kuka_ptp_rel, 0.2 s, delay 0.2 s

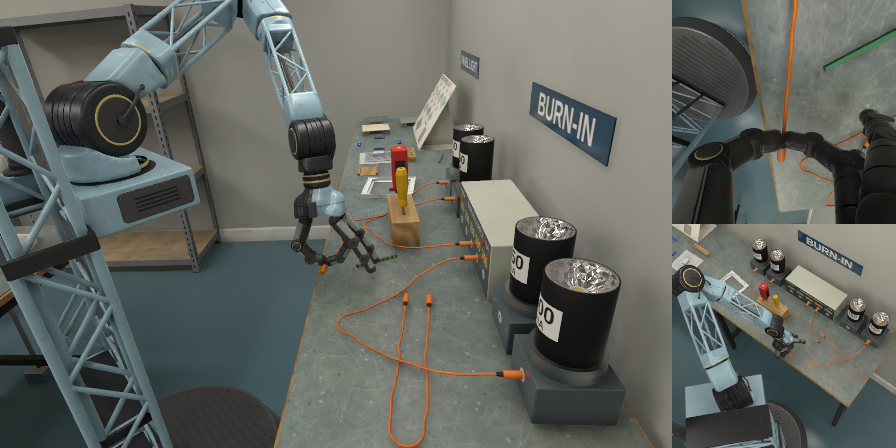R joints -19 60 -57 140 -91 -34 124, 370 -264 54, -12 -18 -98, 60 -80 8, 0, tips 0 -13 159, 30 103 172, 0 8 161, -30 103 173. Torso joints 575. Base. Camera -148 -926 547, 58 69 -43, 74 -67 -8

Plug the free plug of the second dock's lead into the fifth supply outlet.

PTP_REL {A1 -0.36, A2 -2.61, A3 -2.54, A4 -0.01, A5 -2.81, A6 0.11, A7 -6.20}
SET_ring({ring_x 0.0, ring_y -1.6, ring_z 1.2})
